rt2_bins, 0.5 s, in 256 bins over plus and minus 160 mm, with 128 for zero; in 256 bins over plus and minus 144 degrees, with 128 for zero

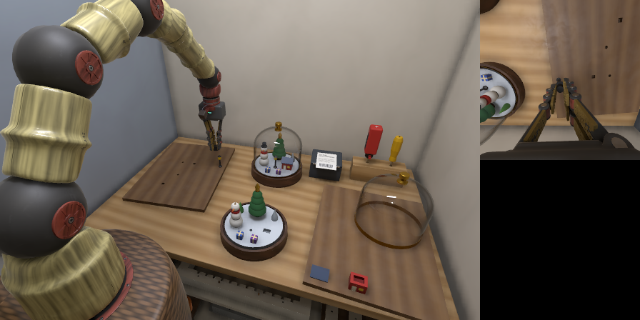R 730 -9 131, 0 0 -100, 2 100 0, 13. Base. Camera -164 -379 668, 81 24 -54, 27 -96 -3

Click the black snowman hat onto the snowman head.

0 45 82 149 128 128 128 247 128 128 128
